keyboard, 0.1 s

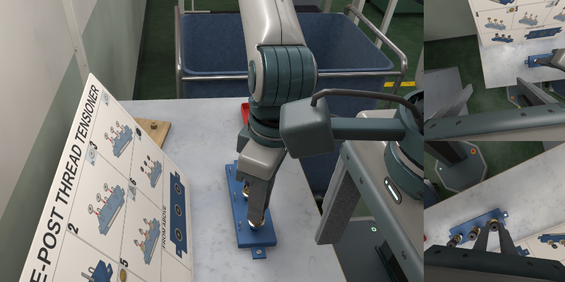R 92 481 379, 0 100 0, -46 0 -89, 24. L 136 310 142, 0 100 0, -10 0 99, 128. Base. Camera 555, 2 66 75, 100 -2 0

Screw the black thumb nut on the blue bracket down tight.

R> e6 x24
